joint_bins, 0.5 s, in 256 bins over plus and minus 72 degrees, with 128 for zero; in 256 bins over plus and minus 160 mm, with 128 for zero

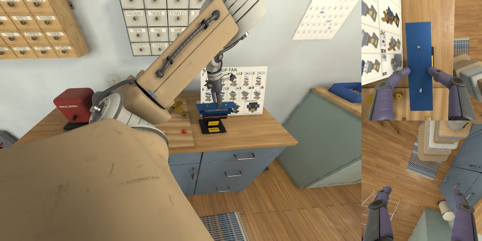R joints 134 27 -94 120 -83 41 95, 295 -181 255, 0 0 -100, 0 100 0, 126, tips 0 -74 146, 0 74 147. L joints 127 2 119 92 65 21 -110, 439 466 168, 25 -8 -97, -33 -94 -1, 37, tips 0 21 145, 0 -32 147. Torso joints 540. Base. Head 65 42. Camera 54 77 521, 31 67 -67, 91 -42 0

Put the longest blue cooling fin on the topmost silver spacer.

128 128 128 128 128 128 128 255 128 128 128 128 128 128 125 128 129 129 127 124 127 45 128 128 128 128 128 128 128 128 128 128 128 128
